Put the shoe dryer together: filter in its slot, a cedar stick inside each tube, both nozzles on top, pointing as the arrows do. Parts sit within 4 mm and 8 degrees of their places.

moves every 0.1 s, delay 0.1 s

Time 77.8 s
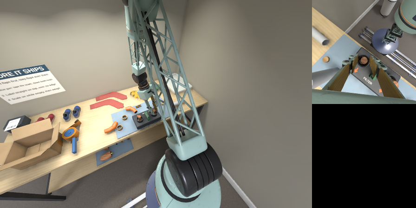C546 R492683403531593480447500415048e481492385

R488463511500498500500
R487457519500495500500
R488457528500492500521
R491463539500491500500
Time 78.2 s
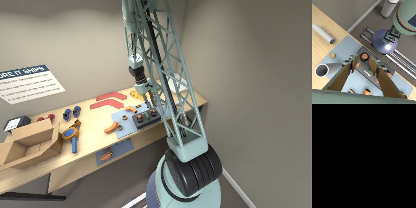C546 R488670408531593482450500413048e482484378

R495471547500491501500
R499481553500490501500
R503488555501490500500
R504494550501492500500
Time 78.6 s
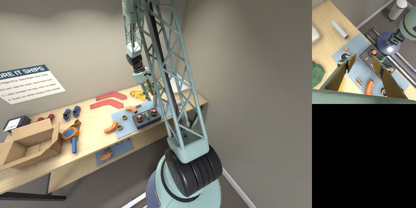C546 R485657426532594486462499408069e485481375

R505499543501494500500
R505504529502496500500
R504506516
R503505506
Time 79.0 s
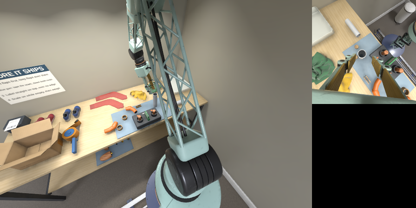C546 R487655444532594488470498405069e487486382

hold
hold
hold
R501506500
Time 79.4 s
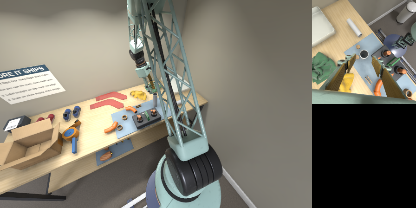C546 R488656445533594490471500404069e487487383

R504513499
R508524498
R512533497
R513536496
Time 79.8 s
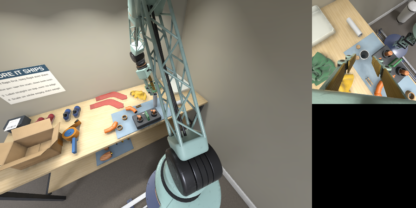C546 R489662445533594490471500404069e487489385

R512533497
R508523497
R504515498
R502506499
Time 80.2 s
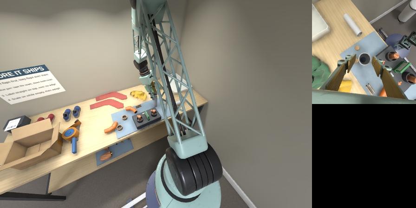C546 R494675443533594490471500404069e487496392

R501502500
hold
R500500500500500500460
R500500500500500500460
R500500500500500500460
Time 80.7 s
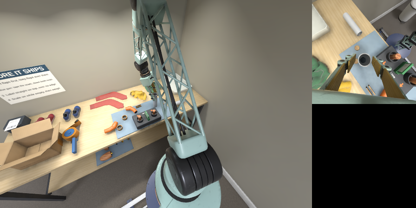C546 R495677443533594490471500404069e487497393

hold
R500500500500500500460
R500500500500500500460
R500500500500500500490
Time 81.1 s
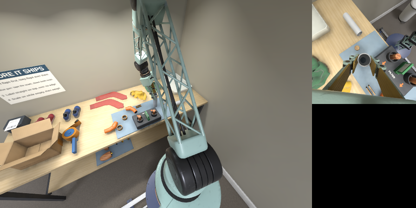C546 R495677443533594490471500404044e487497393

R500500500500500500490
R500500500500500500490
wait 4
R500493500
R500485500
R500474497
R499468493
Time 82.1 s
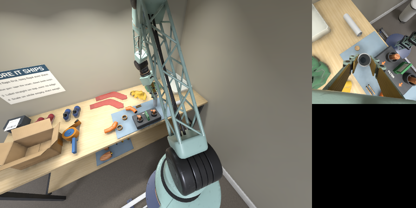C546 R495674443533594490471500404044e488495391

R498460482
R498457471
R498457462
R498460457
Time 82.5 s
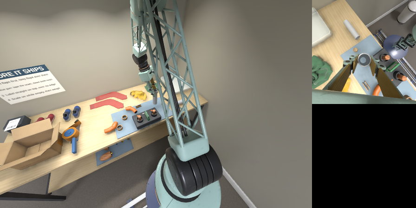C546 R494659436532594492471501404044e490482379

R497467452
R497474449
R497487451
R497497457
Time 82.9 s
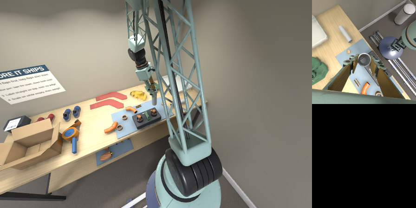C546 R493644417532594493472502404044e492468360

R498505470
R499509484
R500507494
hold
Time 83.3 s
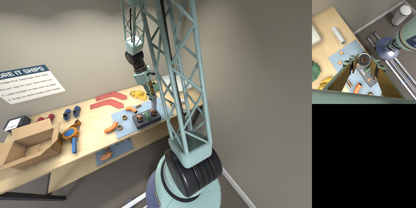C546 R492645404533594491471501404044e490465355

hold
hold
R500506500
R500512500
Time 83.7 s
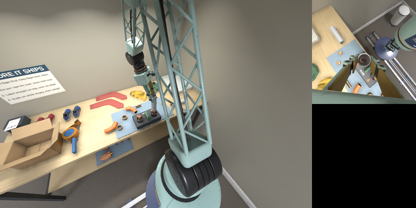C546 R492646403533594490471500404044e490466356

R499520501
R499523500
R499521500
R500516500
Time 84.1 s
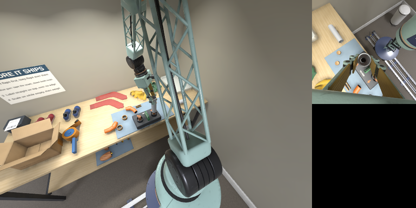C546 R492653403533594490471500404044e488470361

R500512500
R500512500
R500513500
R500514501
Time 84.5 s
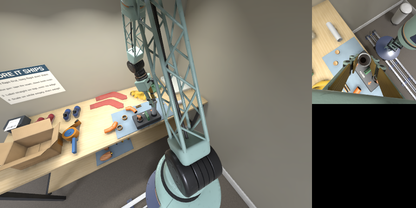C546 R492659403533594490471500404044e486473365

R500513501
R500511500
hold
R500502500
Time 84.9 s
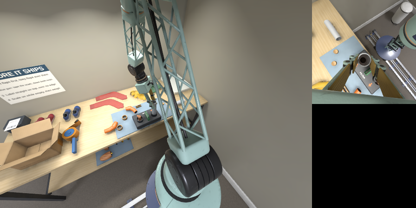C546 R492664404533594490471500404044e484477370

hold
hold
R500500500
hold
